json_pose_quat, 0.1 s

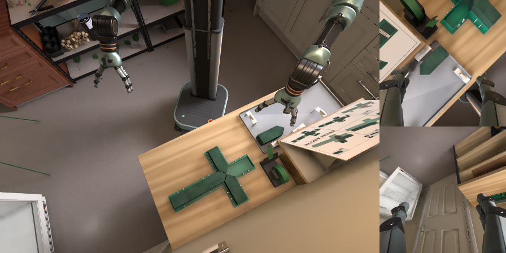R 407 -272 246, 60 1 -80, -12 99 -8, 126, tips 0 -75 146, 12 74 147, -12 74 147. L 351 420 169, 23 -7 -97, -13 -99 4, 126, tips 0 75 145, 12 -74 147, -12 -74 147. Base. Camera 759 216 943, -33 -16 -93, -26 96 -7
{"right": {"position": [0.407, -0.272, 0.246], "rotation": [0.316, -0.069, 0.946, -0.020], "gripper": 0.126, "thumb": [0.000, -0.075, 0.146], "index": [0.012, 0.074, 0.147], "middle": [-0.012, 0.074, 0.147]}, "left": {"position": [0.351, 0.420, 0.169], "rotation": [0.027, 0.991, -0.063, 0.116], "gripper": 0.126, "thumb": [0.000, 0.075, 0.145], "index": [0.012, -0.074, 0.147], "middle": [-0.012, -0.074, 0.147]}, "base": [0.000, 0.000, 0.000]}

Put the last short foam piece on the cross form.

{"right": {"position": [0.408, -0.273, 0.246], "rotation": [0.315, -0.069, 0.946, -0.020]}, "left": {"position": [0.354, 0.422, 0.168], "rotation": [0.022, 0.992, -0.033, 0.118]}}
